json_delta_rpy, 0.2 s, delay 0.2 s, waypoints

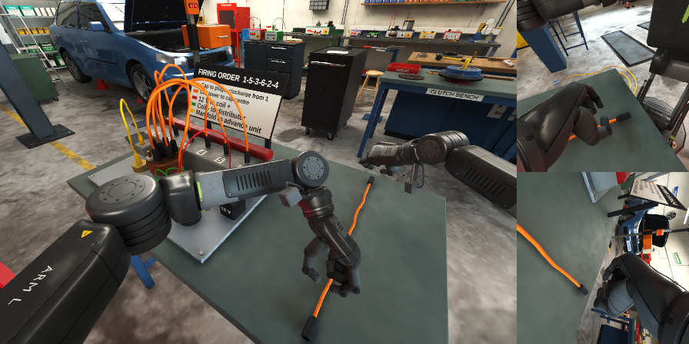R 701 -383 91, 47 -34 -81, 59 81 1, 7, tips 18 31 106, 18 63 108, 6 43 74, -10 40 66, -21 39 59. L 340 -126 83, -37 24 -90, 57 82 -1, 7, tips 18 -31 106, 18 -63 108, 6 -43 74, -10 -40 66, -22 -39 60. Base. Head 0 30. Camera 143 -4 500, 80 0 -60, 0 -100 0

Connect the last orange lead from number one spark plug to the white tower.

{"right": {"position": {"x": 26.4, "y": -15.7, "z": -50.9}, "rotation": {"roll": -0.1, "pitch": -0.8, "yaw": 0.6}, "grip": 0.09, "thumb": {"thumb_x": 0.1, "thumb_y": -0.3, "thumb_z": -0.2}, "index": {"index_x": 0.0, "index_y": 0.3, "index_z": -0.2}, "middle": {"middle_x": -0.4, "middle_y": 0.4, "middle_z": -0.4}, "ring": {"ring_x": 0.0, "ring_y": -0.1, "ring_z": -0.1}, "little": {"little_x": -0.6, "little_y": 0.1, "little_z": -0.5}}, "left": {"position": {"x": -16.6, "y": 7.9, "z": -45.3}, "rotation": {"roll": -0.9, "pitch": 0.6, "yaw": 0.0}, "thumb": {"thumb_x": -0.1, "thumb_y": 1.2, "thumb_z": 0.0}, "index": {"index_x": 0.0, "index_y": 0.3, "index_z": -0.1}, "middle": {"middle_x": 0.0, "middle_y": -0.1, "middle_z": -0.5}, "ring": {"ring_x": -0.1, "ring_y": -0.7, "ring_z": -1.6}, "little": {"little_x": 0.2, "little_y": 0.0, "little_z": 0.0}}, "base": {"forward": 0.0, "left": -0.5, "turn_left": 0.0}, "head": {"pan": -0.1, "tilt": 0.1}}
